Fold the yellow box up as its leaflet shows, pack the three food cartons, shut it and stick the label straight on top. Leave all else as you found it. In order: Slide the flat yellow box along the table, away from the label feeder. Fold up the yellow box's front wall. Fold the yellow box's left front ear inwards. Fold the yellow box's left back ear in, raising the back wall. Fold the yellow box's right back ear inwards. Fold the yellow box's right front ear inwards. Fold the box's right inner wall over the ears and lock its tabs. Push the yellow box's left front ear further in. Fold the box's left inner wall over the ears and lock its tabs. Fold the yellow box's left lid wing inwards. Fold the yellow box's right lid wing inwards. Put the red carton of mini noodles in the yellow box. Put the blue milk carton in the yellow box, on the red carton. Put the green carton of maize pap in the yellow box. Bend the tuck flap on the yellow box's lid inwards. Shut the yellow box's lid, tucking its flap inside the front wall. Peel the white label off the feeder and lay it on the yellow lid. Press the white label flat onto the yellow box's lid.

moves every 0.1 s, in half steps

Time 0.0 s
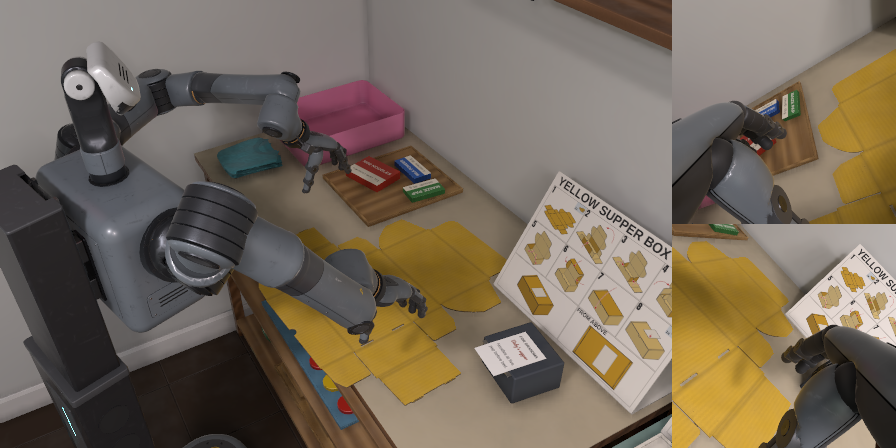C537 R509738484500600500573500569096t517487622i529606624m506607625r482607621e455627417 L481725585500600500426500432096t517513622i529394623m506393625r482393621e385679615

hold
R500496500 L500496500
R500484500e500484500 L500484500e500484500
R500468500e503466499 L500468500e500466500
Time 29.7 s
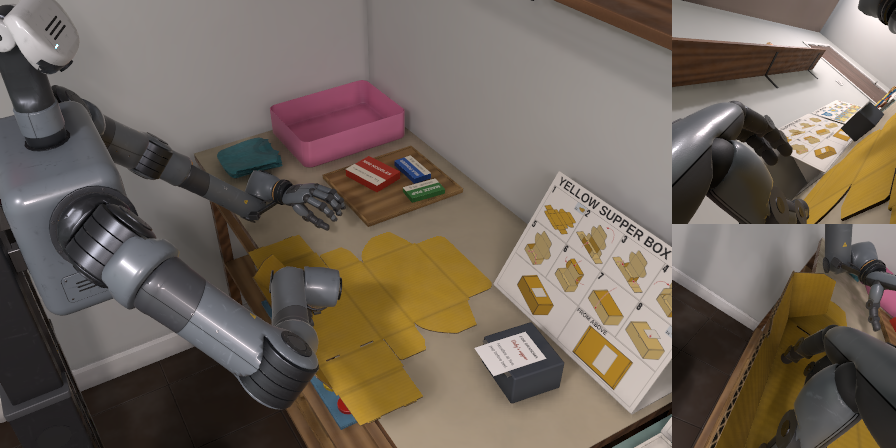C537 R466773517500600499465500594071t517487622i529605624m506544575r487540567e469690414 L480764595574554461460583539050t517485623i527419625m506418625r484418621e383704584

Le516504486
L500502500
hold
hold
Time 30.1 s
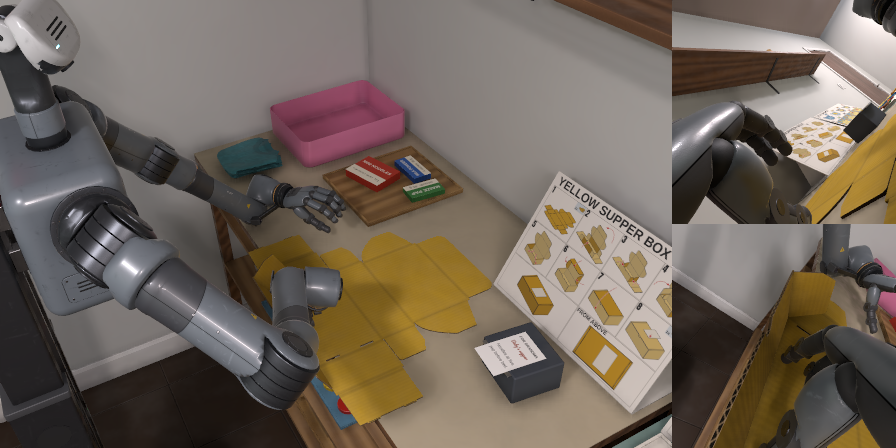C537 R466773517500600499465500594071t517487622i529605624m506544575r487540567e469690414 L480765595576553462462583540054t517488624i527418625m506418624r484418621e385705583

hold
hold
L500502500
L499502502
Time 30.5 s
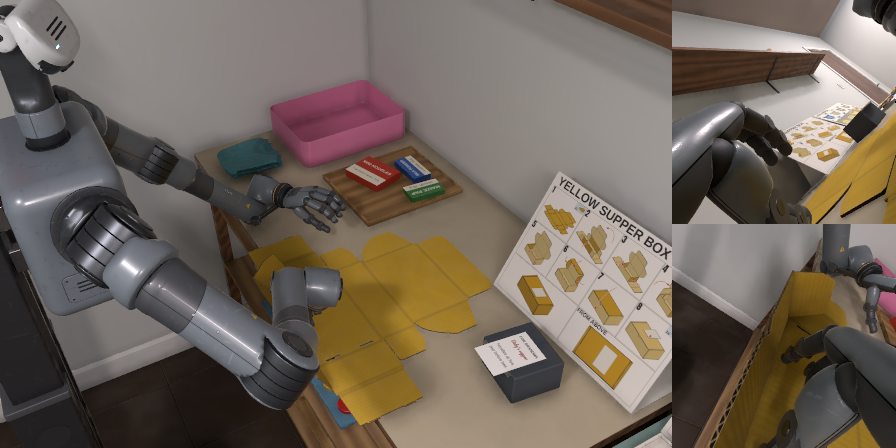C537 R466773517500600499465500594071t517487622i529605624m506544575r487540567e469690414 L480765595576553462462583540054t517488624i527418625m506418624r484418621e385705582

hold
hold
R501508498503498499500
R503516499
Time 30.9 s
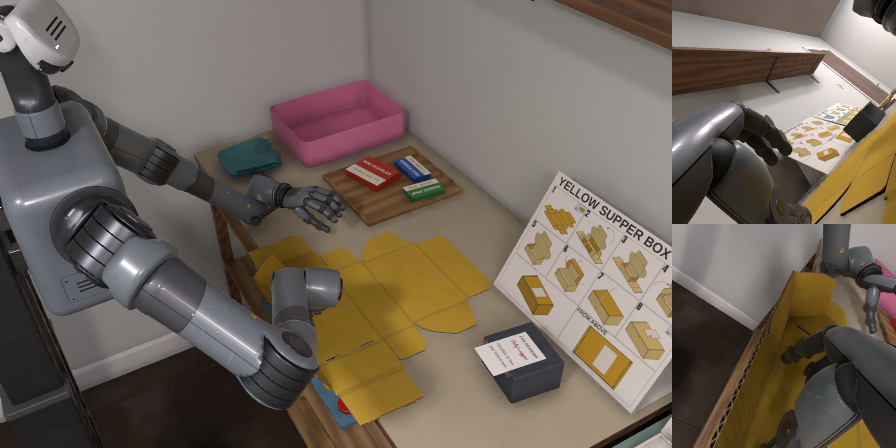C537 R466774517500600500464500593071t517487622i529605624m506544575r487540567e469690414 L480765595576553462462583540054t517488624i527418625m506418624r484418621e386705582

R501518498503500499500
R498514499
R498514499
R497514498
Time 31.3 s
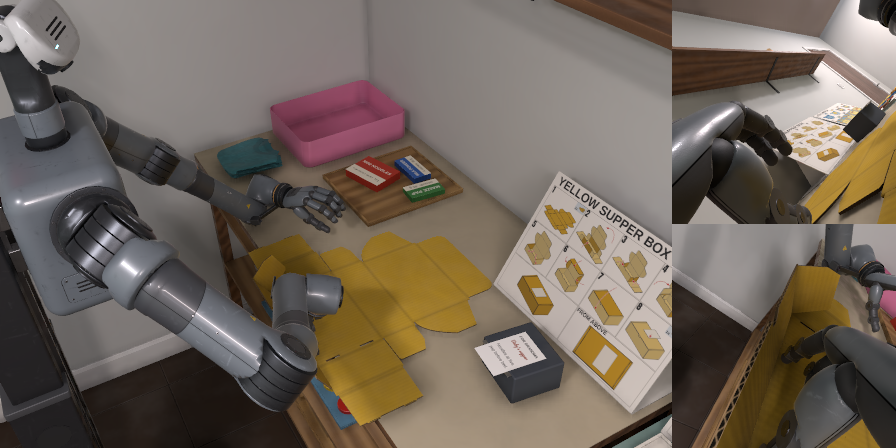C537 R467777517500600502464498593071t517487622i529605624m506544575r487540567e468691414 L480765595576553462462583540054t517488624i527418625m506418624r484418621e386705582

R497512498
R498508499
hold
hold
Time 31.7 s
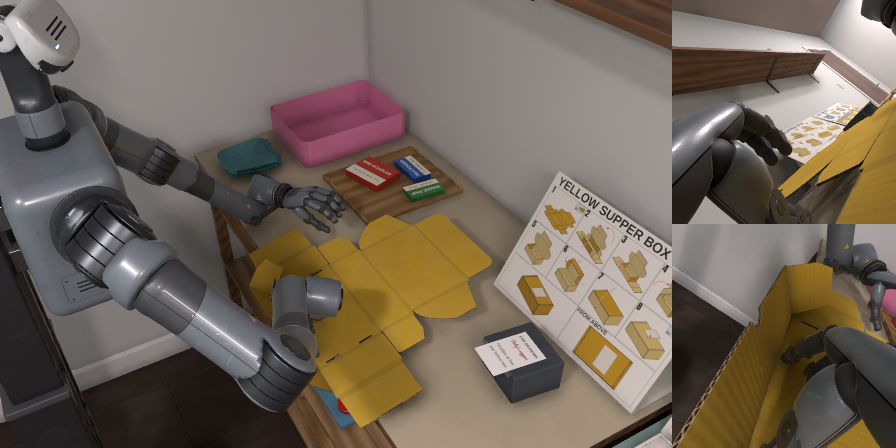C537 R466778517500600502464498593071t516487622i529605624m506544575r487540567e468692415 L480765595576553462462583540054t517488624i527418625m506418624r484418621e386705582

R498506499
R498510499
R499510497t501501501
hold
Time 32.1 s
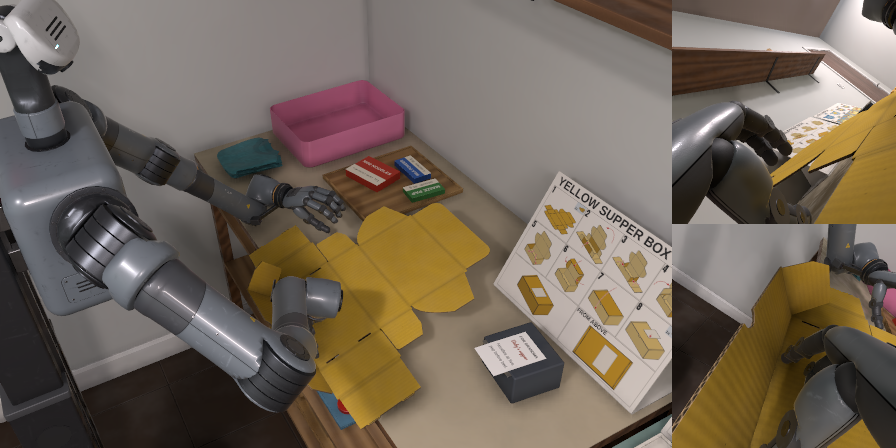C537 R466779517500600502464498593072t517487622i529605624m506544575r487540567e467692415 L480765595576553462462583540054t517488624i527418625m506418624r484418621e386705582

hold
hold
Ri500500499
hold
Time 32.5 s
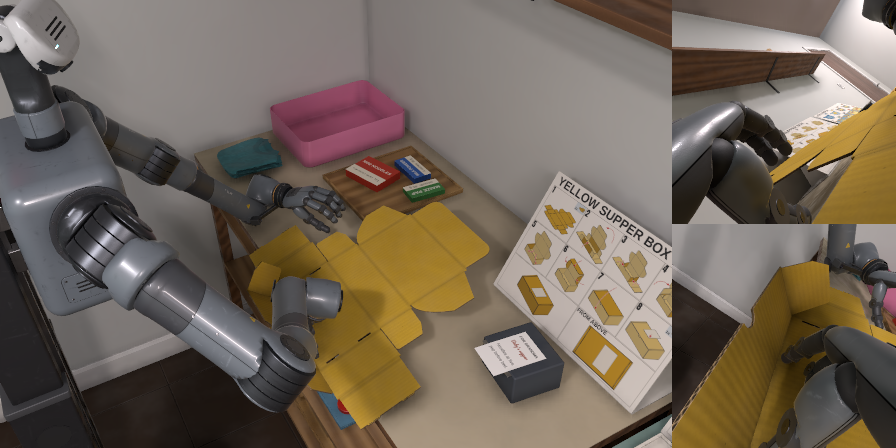C537 R466779517500600502464498593071t517487622i529605624m506544575r487540567e467692415 L480765595576553462462583540054t517488624i527418625m506418624r484418621e386705582

Ri500499500
Ri500496501 L503502495
Ri499494502 L511510471499500502500
Rt501501501i499492503 L520518451
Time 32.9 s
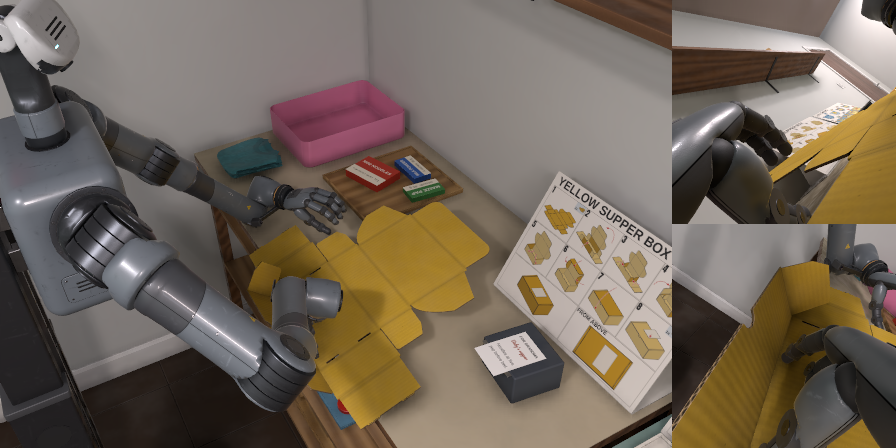C537 R466779517500600502464498593072t517487622i529605623m506544575r487540567e467692415 L481766592575553462461583540054t517488624i527418625m506418624r484418621e385706582

Ri499491503 L521512452
Rt501502501i499490503 L520504461
Ri499490502 L517500466
R504500498498500499500i499491502 L515500469
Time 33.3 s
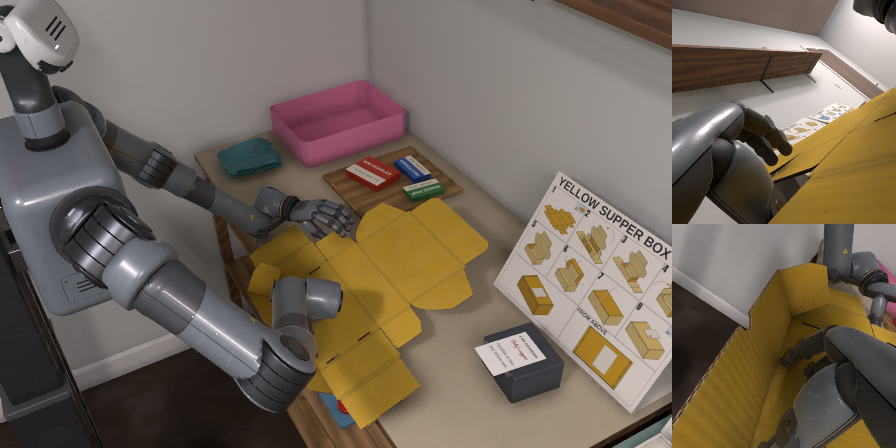C537 R466779517500600502464498593067t518488622i528600625m506544575r487540567e467692415 L486768583575554462461583540054t517488624i527418625m506418624r484418621e384707581

R509486501499500497500t499499500 L509500482
R516472505500500493500i499494501 L506500494500500504500
R524468511503502488500 L508500503498500515500
R531470515506506483500i500499500 L514500504497498524500
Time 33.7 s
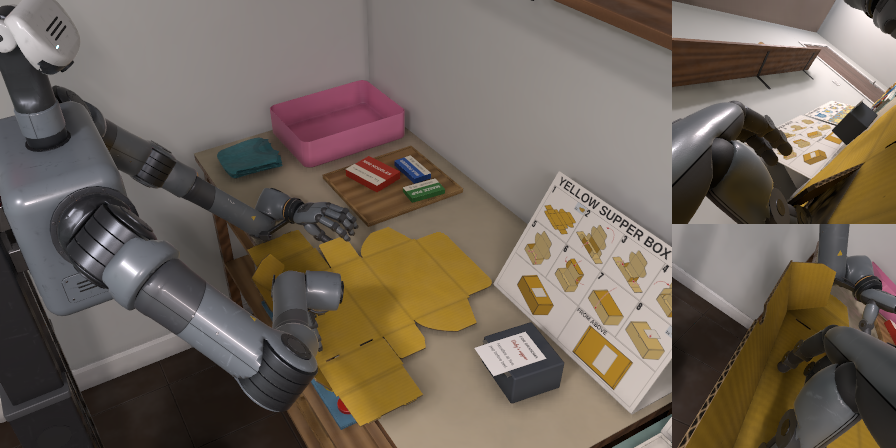C537 R470774518505600504464498593064t517488622i528592626m506544575r487540567e468691414 L488768581572557461457581539054t517489623i527418625m506418624r484418621e383706582

R542478520510508478500i500503500 L514500504496498528500
R556484524513510473500i501511498 L512500503497500527500
R560488524513512468500i501511498 L508500503498500515500
R556492524512510470500i501508498
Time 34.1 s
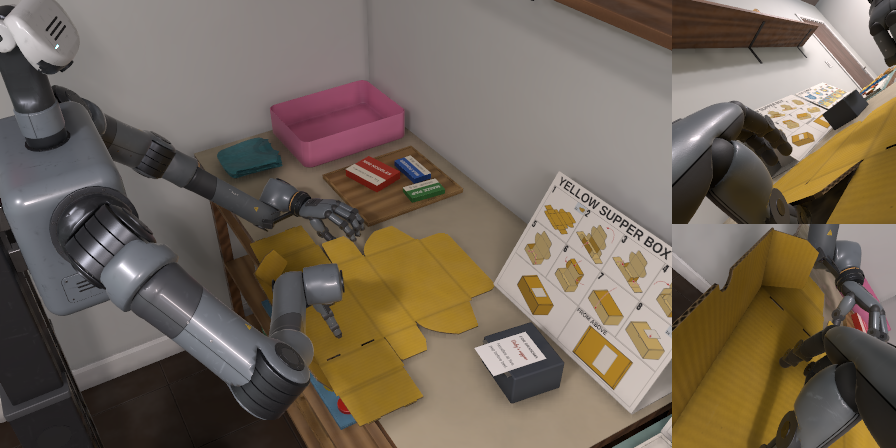C537 R482770524525596511471497596069t517487622i529602625m506544575r487540567e464695413 L490768581562568460443574537054t517489623i527418625m506418624r484418621e383703586

R535508515507506481500i500504499 Lt500499500
R513522509505502492500 L499500502
R503530502
R501530498
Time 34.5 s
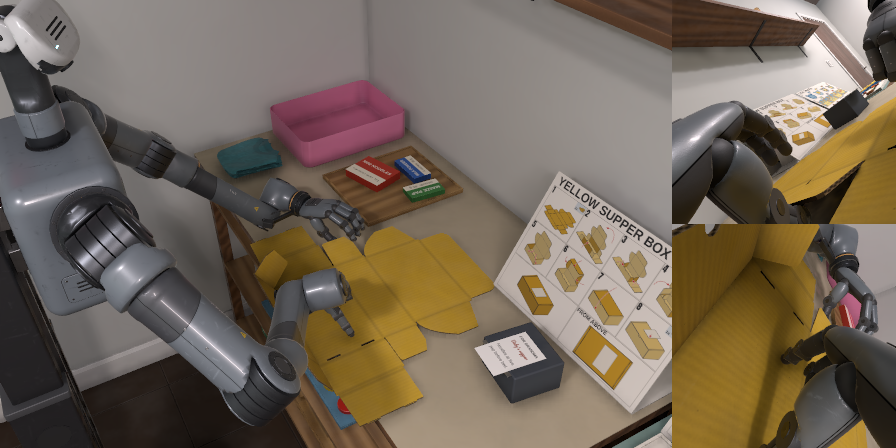C537 R487773526533593514473495596070t517487622i529604624m506544575r487540567e461700414 L490769582562568460443574537054t517489623i527418625m506418624r484418621e383703586

R500518500
hold
hold
L500500500
Ri500502499
